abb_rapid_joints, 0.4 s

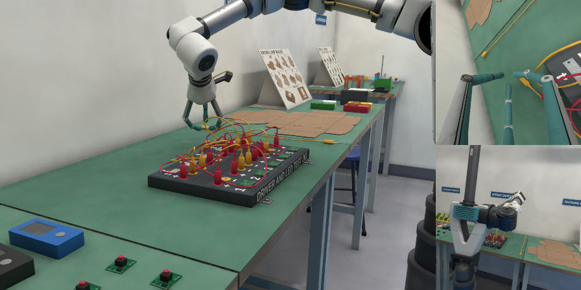R joints 117 3 -128 73 -93 90 130, 667 -114 858, 26 -63 -73, -28 67 -68, 24, tips 0 -18 200, 16 9 199, -16 9 200. Torso joints 250. Base. Camera 107 947 1102, 42 -87 -25, -90 -44 1
MoveAbsJ [117.1,3.3,-127.9,72.5,-92.8,90.4,130.2], vmax, fine, tool0;
g_MoveTo 23.6;
Set_thumb [0.0,-18.1,199.6];
Set_index [15.9,8.9,199.2];
Set_middle [-15.7,9.2,199.7];
Set_torso [249.7];
Set_base [0.0,0.0,0.0];

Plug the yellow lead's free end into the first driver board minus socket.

MoveAbsJ [109.7,-2.9,-128.1,55.3,-87.1,98.3,135.9], vmax, fine, tool0;
g_MoveTo 24.0;
Set_thumb [0.0,-18.0,199.9];
Set_index [16.1,9.1,199.3];
Set_middle [-16.2,9.6,199.7];
Set_base [-0.1,0.0,0.0];
